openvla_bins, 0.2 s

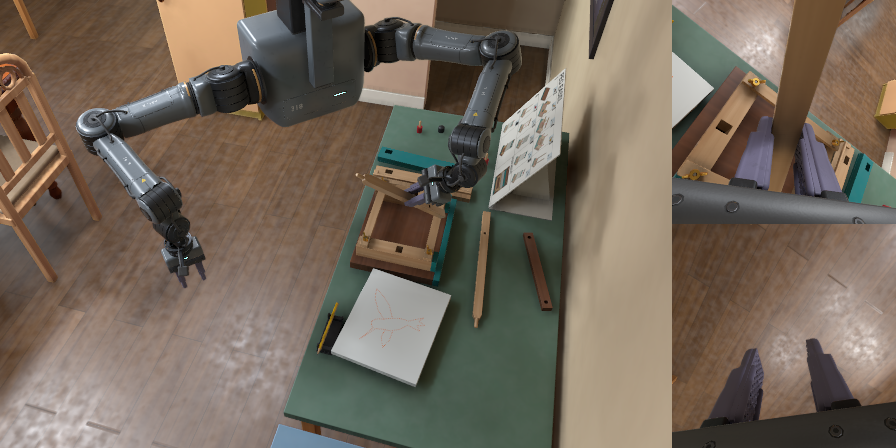R -383 144 1600, 7 68 73, -89 37 -26, 42. L 203 -72 1630, -61 29 74, -7 -95 31, 23. Base. Camera 1464, -2 -66 -75

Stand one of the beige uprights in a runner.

128 128 128 128 128 128 113 108 127 124 106 118 166 0 128 128 128
